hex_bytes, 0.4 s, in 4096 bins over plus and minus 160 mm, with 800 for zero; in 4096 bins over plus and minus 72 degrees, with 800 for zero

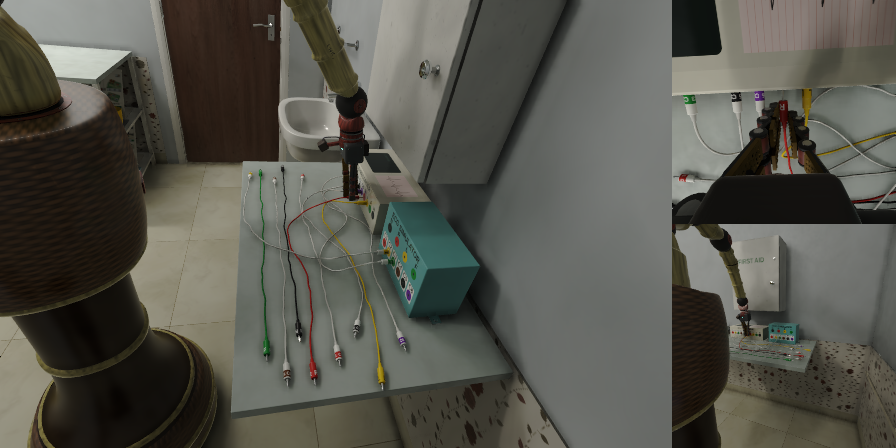R 109 539 885, 14 99 2, 18 0 -98, 11. Base. Camera 604, 7 60 80, 99 -11 0

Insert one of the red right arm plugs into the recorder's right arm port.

8638027FB807807801FFF800800800
